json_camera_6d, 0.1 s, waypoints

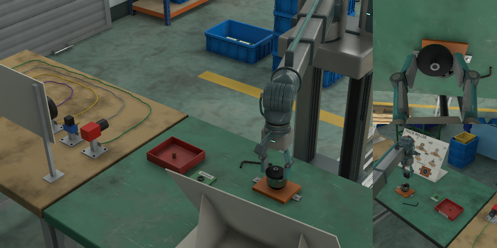R 242 125 1601, 4 85 53, -85 -25 47, 53. Base. Camera 1077, -4 -85 -53
{"arm": {"position": [0.242, 0.125, 1.601], "rotation": [-0.532, 0.469, -0.705, -0.846, -0.250, 0.471], "gripper": 0.053}, "base": [0.000, 0.000, 0.000]}

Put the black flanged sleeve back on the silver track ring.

{"arm": {"position": [0.255, 0.099, 1.644], "rotation": [-0.545, 0.466, -0.697, -0.838, -0.257, 0.482], "gripper": 0.043}, "base": [0.000, 0.000, 0.000]}
